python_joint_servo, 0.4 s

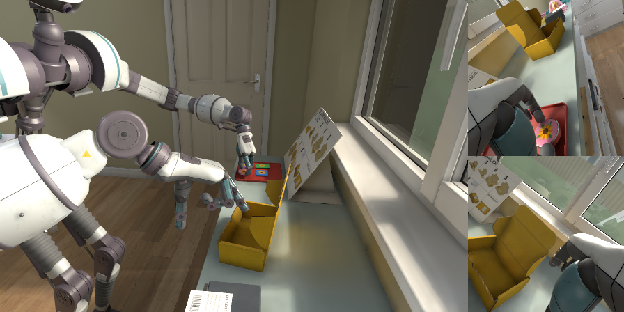R joints 64 57 -36 125 51 -66 27, 682 -203 996, 18 9 -98, 88 43 20, 85, tips 22 -14 152, 22 129 153, 9 54 93. L joints 38 65 -21 105 89 -57 -41, 620 384 815, 3 -4 -100, -56 83 -5, 23, tips 24 -29 136, 24 -90 139, 9 -55 78. Torso joints 450. Base. Camera 858 -682 1346, -24 89 -39, 96 27 1
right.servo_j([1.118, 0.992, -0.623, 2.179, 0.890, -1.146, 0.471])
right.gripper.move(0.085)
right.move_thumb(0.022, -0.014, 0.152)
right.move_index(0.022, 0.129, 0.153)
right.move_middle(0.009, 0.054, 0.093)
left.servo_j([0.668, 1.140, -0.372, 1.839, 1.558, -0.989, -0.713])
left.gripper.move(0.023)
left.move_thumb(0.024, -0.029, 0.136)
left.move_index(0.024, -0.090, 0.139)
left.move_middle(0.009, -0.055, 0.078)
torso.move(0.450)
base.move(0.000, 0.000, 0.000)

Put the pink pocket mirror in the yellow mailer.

right.move_thumb(0.021, -0.013, 0.152)
left.servo_j([0.692, 1.170, -0.349, 1.873, 1.579, -1.024, -0.674])
left.gripper.move(0.008)
left.move_thumb(0.026, -0.039, 0.130)
left.move_index(0.027, -0.077, 0.130)
